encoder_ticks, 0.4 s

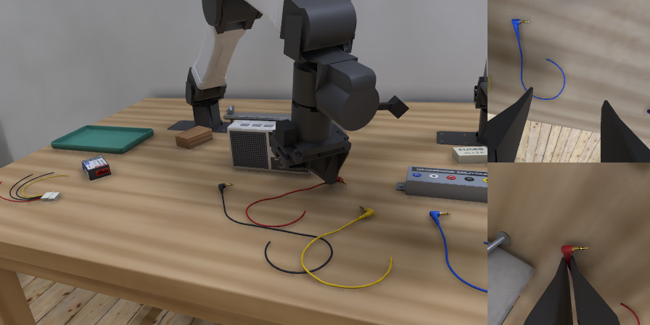R joints 49 48 61 83 89 96, 303 50 18, -15 -14 -98, 72 67 -20, 6. L joints 1 23 76 79 91 3, 399 295 127, 4 1 -100, -4 100 1, 75. Camera 895 183 318, -83 -40 -40, -39 92 -10
2605,2598,2738,2990,3061,3138,6,2056,2305,2910,2948,3079,2085,75

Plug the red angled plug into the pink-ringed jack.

2601,2642,2642,2996,3076,3006,1,2056,2305,2910,2948,3079,2085,75
